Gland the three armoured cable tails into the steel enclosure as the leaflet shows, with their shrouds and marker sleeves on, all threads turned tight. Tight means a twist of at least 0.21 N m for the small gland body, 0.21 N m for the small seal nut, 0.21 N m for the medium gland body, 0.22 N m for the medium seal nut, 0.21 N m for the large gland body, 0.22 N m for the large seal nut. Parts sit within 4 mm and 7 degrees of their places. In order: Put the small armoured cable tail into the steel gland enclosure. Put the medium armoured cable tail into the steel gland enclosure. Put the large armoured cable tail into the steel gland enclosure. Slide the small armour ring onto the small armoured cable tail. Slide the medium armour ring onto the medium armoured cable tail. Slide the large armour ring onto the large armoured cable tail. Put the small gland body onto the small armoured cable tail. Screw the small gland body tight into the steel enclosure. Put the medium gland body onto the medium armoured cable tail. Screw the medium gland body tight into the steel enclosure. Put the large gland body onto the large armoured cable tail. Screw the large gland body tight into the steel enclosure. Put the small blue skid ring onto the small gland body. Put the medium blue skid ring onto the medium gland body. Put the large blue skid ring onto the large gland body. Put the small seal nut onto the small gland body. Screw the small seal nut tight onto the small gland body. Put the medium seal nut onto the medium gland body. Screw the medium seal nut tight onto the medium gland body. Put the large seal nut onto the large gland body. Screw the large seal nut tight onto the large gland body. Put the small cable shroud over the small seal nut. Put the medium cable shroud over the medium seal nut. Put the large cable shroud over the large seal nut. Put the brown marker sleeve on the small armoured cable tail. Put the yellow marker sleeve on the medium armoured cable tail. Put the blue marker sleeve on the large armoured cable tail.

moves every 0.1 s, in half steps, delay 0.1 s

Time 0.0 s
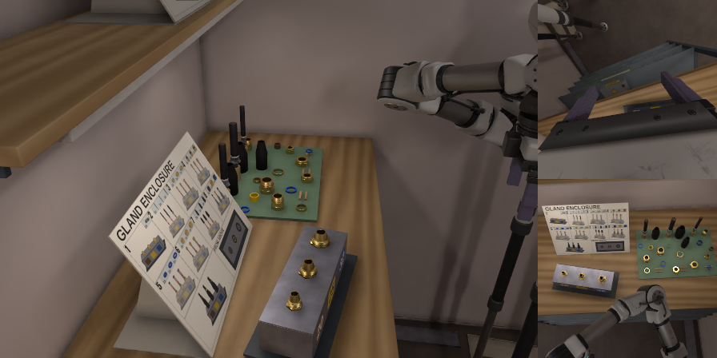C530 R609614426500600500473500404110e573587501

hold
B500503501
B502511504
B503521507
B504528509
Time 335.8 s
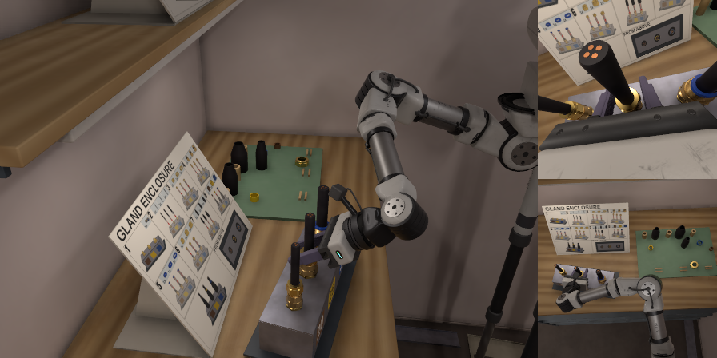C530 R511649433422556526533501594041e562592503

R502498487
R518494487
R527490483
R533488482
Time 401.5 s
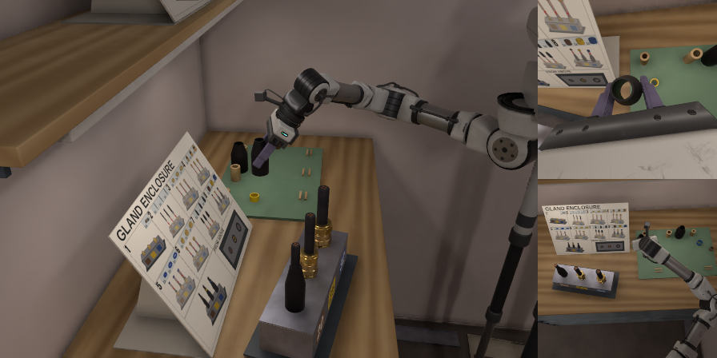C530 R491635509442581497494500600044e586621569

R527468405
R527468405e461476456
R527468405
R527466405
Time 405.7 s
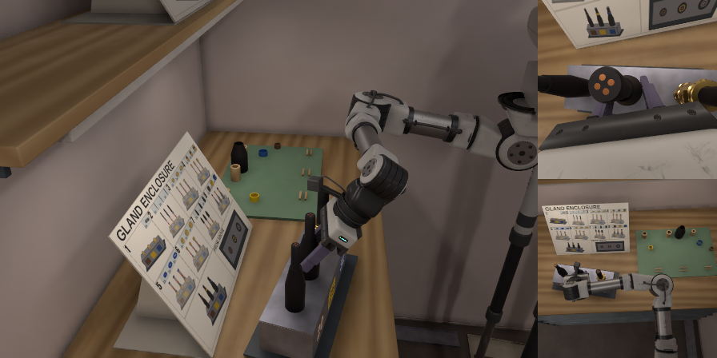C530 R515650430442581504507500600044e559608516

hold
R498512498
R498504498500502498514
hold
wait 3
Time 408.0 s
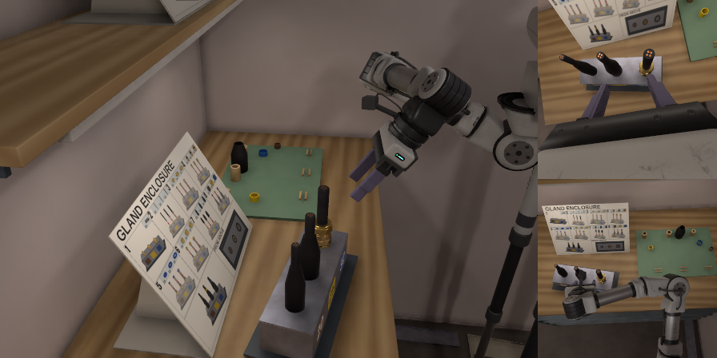C530 R539613443442581507513501599066e568585526

R474480602500514498500
R466490602500512498500
R462496601500512500500e546496575
R462500601502514502500e550494570
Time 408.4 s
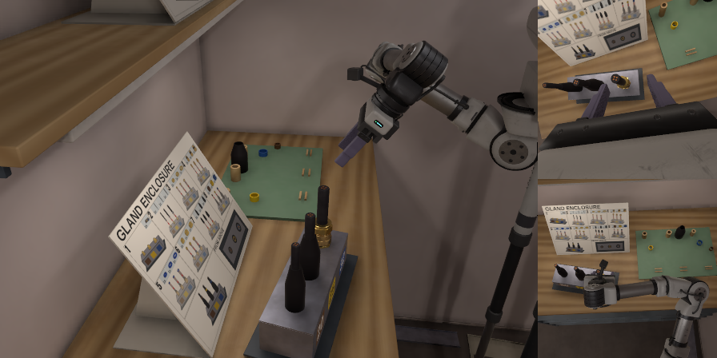C530 R534608464444582512523501597066e575586543

R464500600502514500500
R461502599500512500500
R459500599500512500500
R462500601500514500500
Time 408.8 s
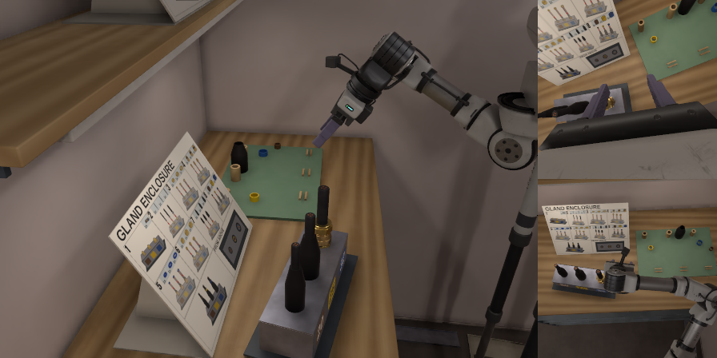C530 R526608485445582518532501595066e584587557

R462500601500514500500
R462500601500512502500
R461500599502512502500
R462500601502512500500
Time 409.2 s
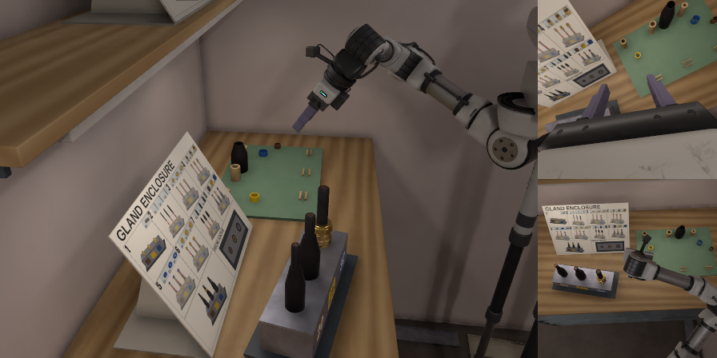C530 R517608507447582523541501591066e591590566

R461500599500512500500e520518523
R461500599500514500500e518518521
R461504599500514500500e515514516
R459508597500514502500
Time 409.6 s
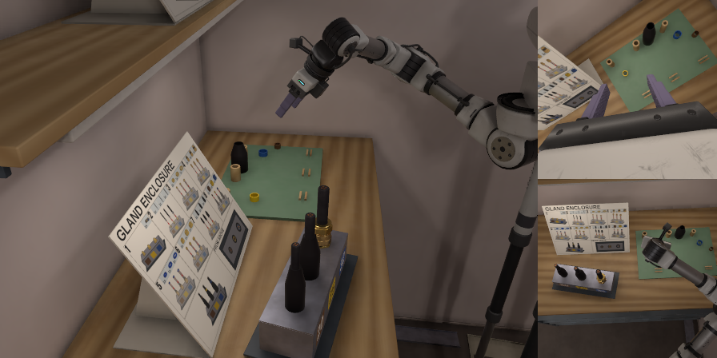C530 R509608528450582528549500587066e596594571

R457516595500514502500
R456522593502514502500
R453534586502514500500
R450544580500514500500
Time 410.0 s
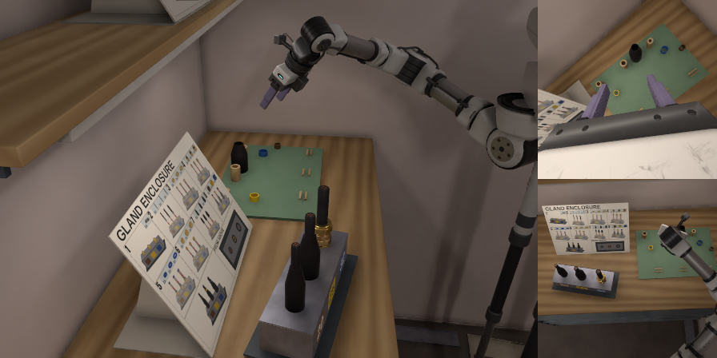C530 R499611549453582533558501582066e598597573

R448554573500514502500
R449564564500514502500
R449572552500514502500
R447580544500514500500
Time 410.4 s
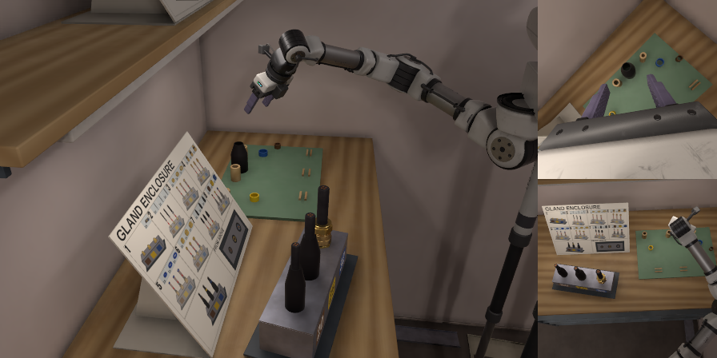C530 R488623565457582537566501575066e594602572

R450586536502514500500
R452586527502512502500
R460574515500510502500
R471556509500508502500
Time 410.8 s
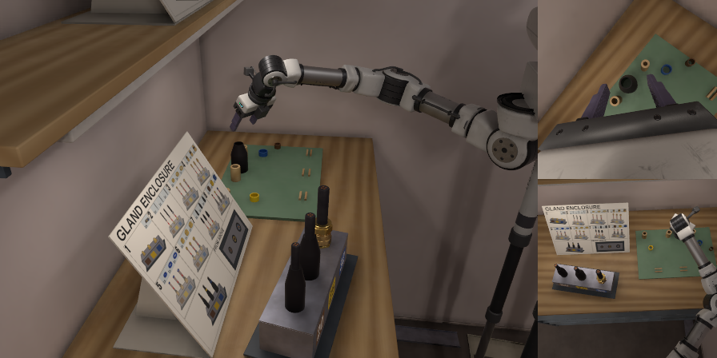C530 R477640574461582542574500568066e586610568

R484530503
R494510499
hold
hold
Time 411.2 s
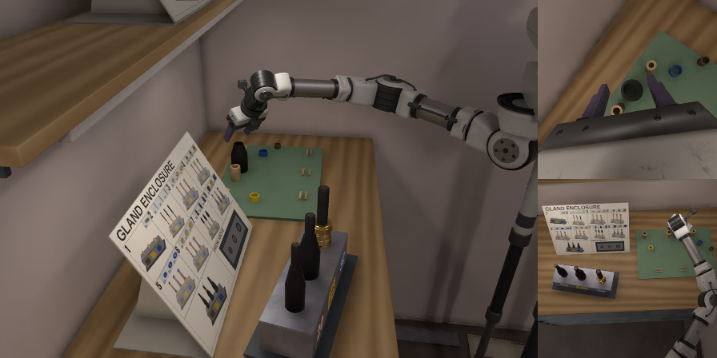C530 R473648575462582543576501565066e583614565

hold
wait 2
R500518500
R500538500
R500550500
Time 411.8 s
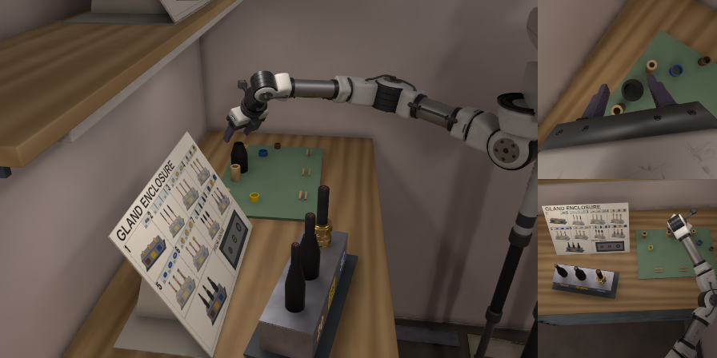C530 R473649575462582543576501565066e583614566

R500550500
R500552500
R500552500
R500550500
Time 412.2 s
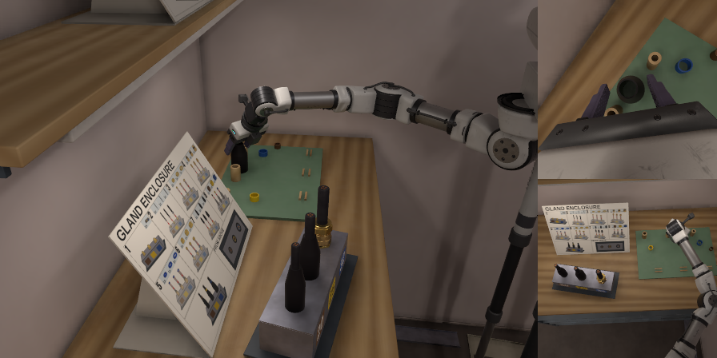C530 R473660575462582543576501565066e583620566

R500542500
R500530500
R500516500
R500506500
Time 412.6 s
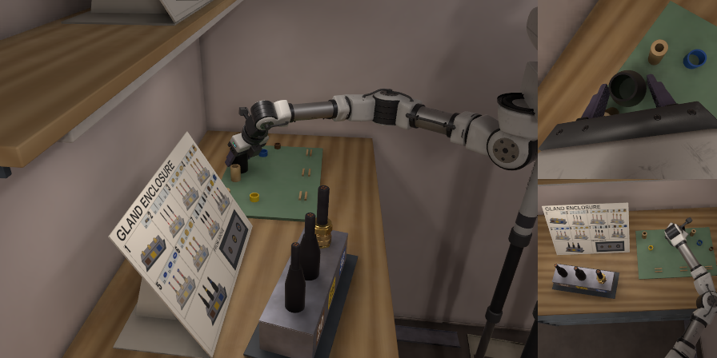C530 R473669575462582543576501565066e583624567

hold
R500500500500500500460
R500500500500500500460
R500500500500500500460
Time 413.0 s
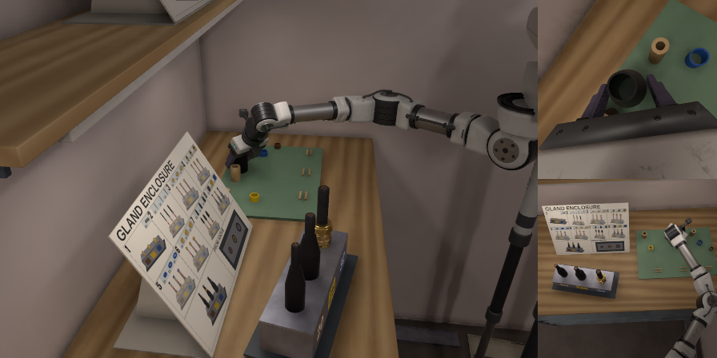C530 R473670575462582543576501565066e583624567

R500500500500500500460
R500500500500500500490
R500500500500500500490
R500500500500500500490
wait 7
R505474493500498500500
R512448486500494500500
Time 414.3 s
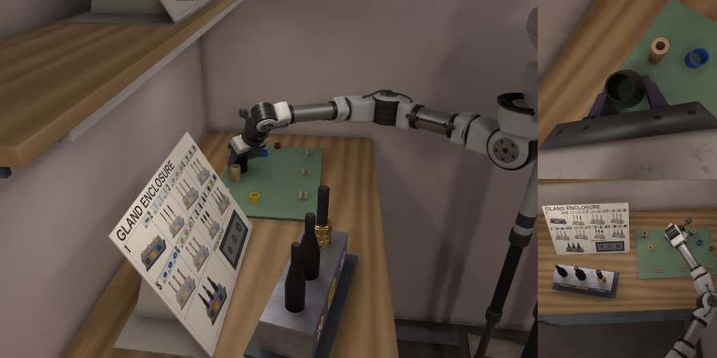C530 R473670575462582543576501565052e583624567

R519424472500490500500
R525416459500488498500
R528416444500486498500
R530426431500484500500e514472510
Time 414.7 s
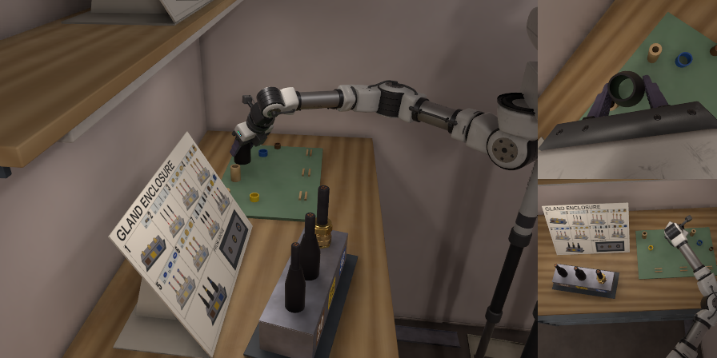C530 R477656569459582541572501570052e587617570

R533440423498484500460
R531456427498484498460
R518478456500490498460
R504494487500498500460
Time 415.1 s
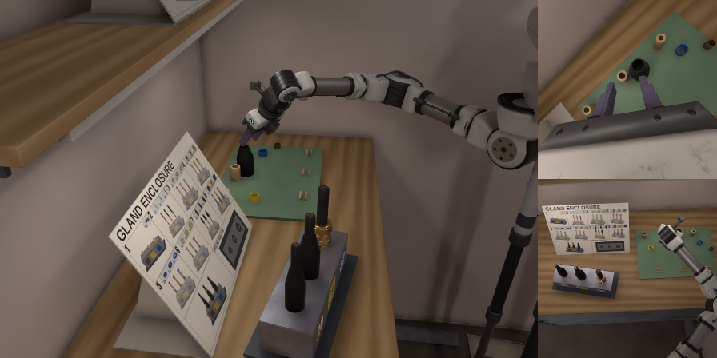C530 R484642554455582535563501578042e590612572

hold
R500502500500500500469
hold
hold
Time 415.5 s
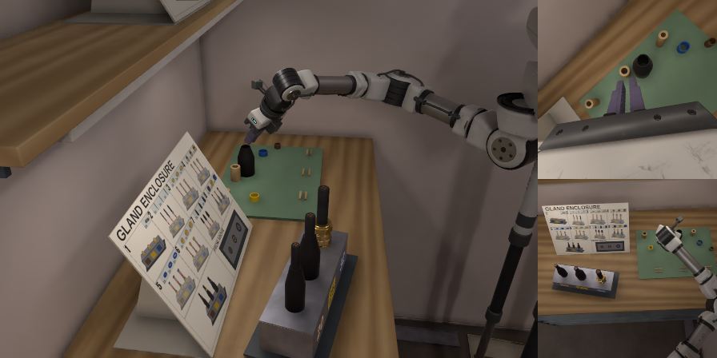C530 R485641552454582535562501579002e590612572

hold
R500500500500500500540
R500500500500500500540
R500500500500500500540
R500500500500500500540
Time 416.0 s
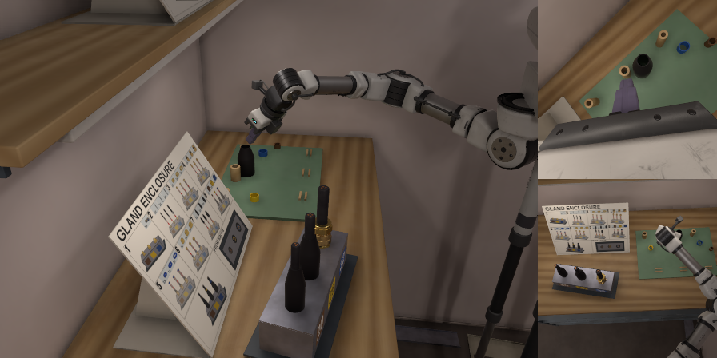C530 R485641552454582535562501579000e590612572

R500500500500500500540
R500500500500500500540
R500500500500500500538
hold
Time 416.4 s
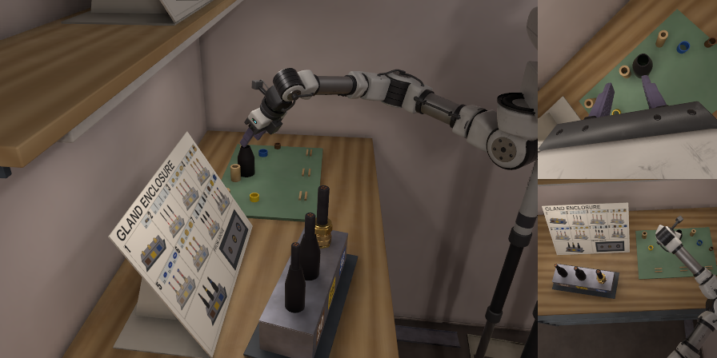C530 R485641552454582535562501579056e590612572

hold
hold
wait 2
R498502500500486500500
R496504503500470500500
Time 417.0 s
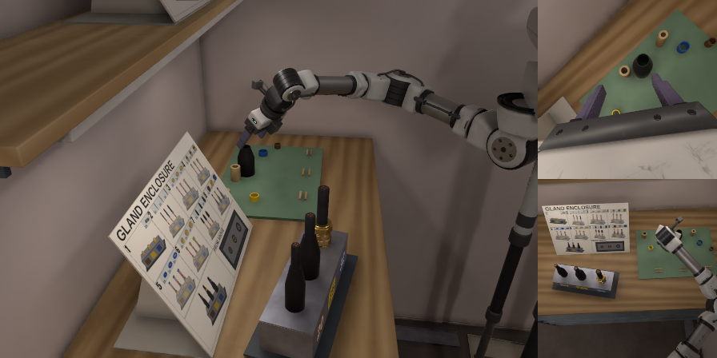C530 R485641552454582535562501579080e590612572

R495506507500464500500
R494506511500464500500
R491506516500464500500
R489508520500464500500
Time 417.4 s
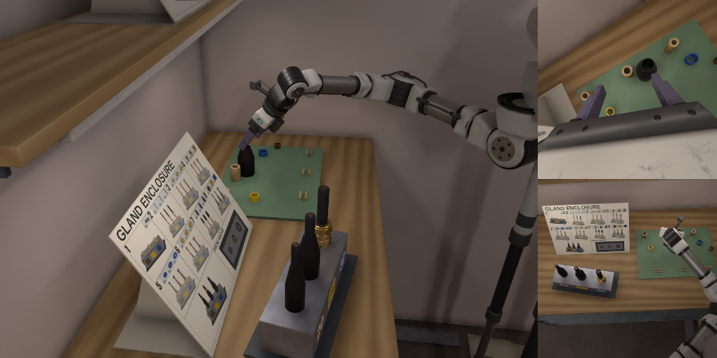C530 R484643554447582523541501591080e595614575

R491510520498464500500
R492508522498464500500
R492508522500464500500
R489510520500464500500
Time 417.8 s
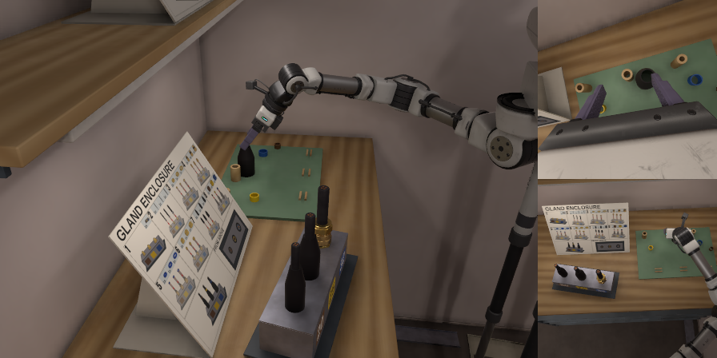C530 R482644558443582508515501599080e598618578

R489508520500464500500
R492508522500464500486
R491508520500464502500
R491508520500464502500
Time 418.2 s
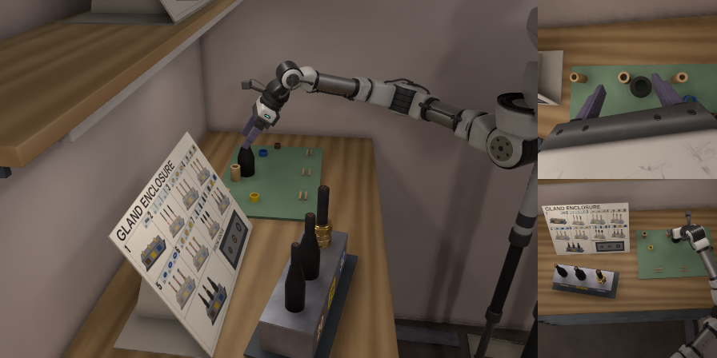C530 R480646562443582493488501599080e599622579

R493508516500464500500
R496508511500468500500
R499504506500480500500
hold
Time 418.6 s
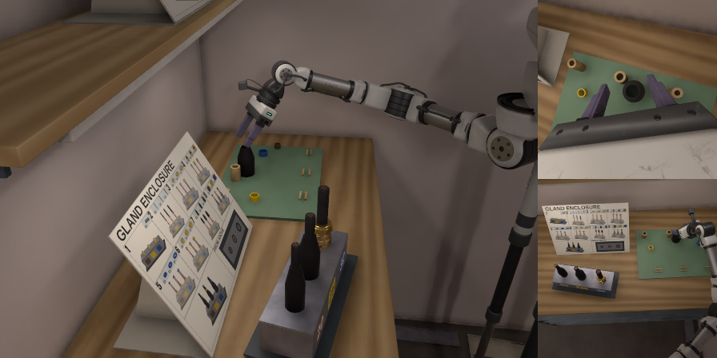C530 R478648566446581478463501593066e596625577

hold
hold
hold
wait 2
R500518500
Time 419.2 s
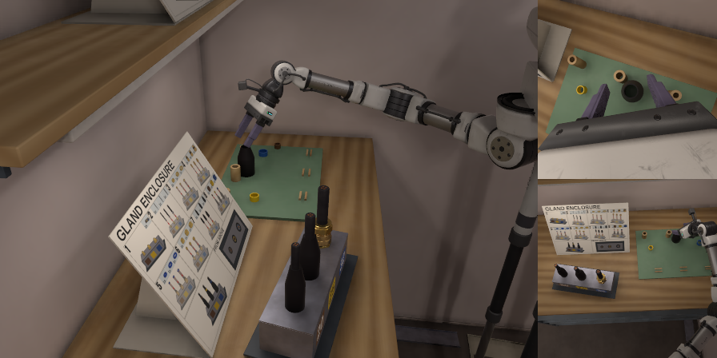C530 R478648566447581476460501592066e596625577

R500538500
R500550500
R500550500
R500552500
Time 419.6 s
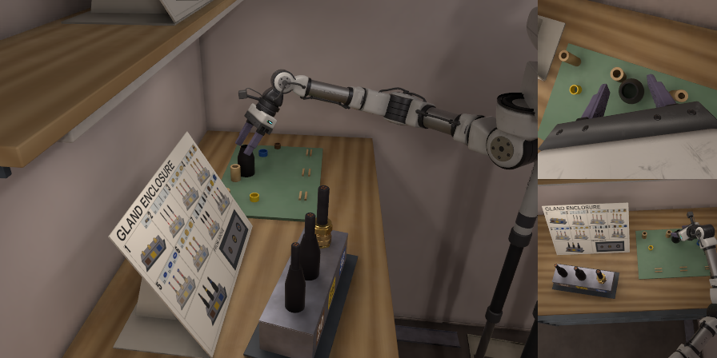C530 R478656566447581476460501592066e596628577

R500552500
R500548500
R500542502
R500530502
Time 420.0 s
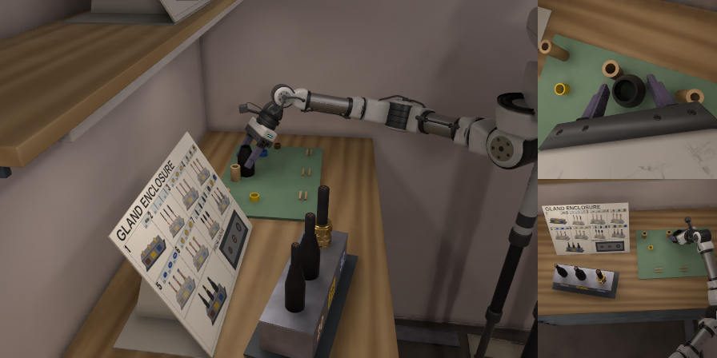C530 R478666566447581476460501592066e597634577

R500518500
R500506500502500500500
hold
hold
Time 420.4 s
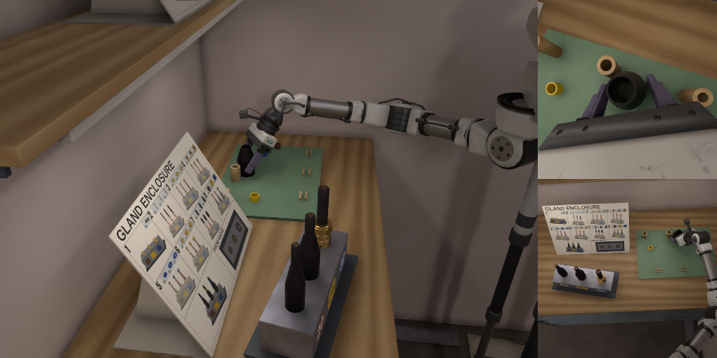C530 R478670566447582477460500592066e598636577

R500500500500500500460
R500500500500500500460
R500500500500500500460
R500500500500500500460
R500500500500500500490
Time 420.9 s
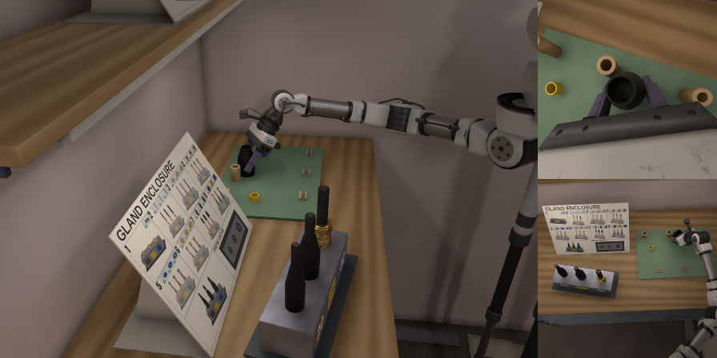C530 R478670566447582477460500592051e598636577

R500500500500500500490
R500500500500500500490
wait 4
R514484489500512500500
R530470476500524500500
R541454460500530500500
R547448447498530500500e537482522
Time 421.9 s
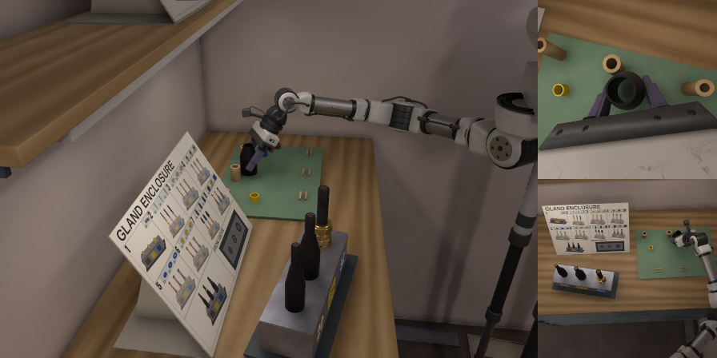C530 R481666564445582482469500595051e602635579

R547446432498526500500
R542446421500520498500
R537448414500512498500
R532452409500506498500
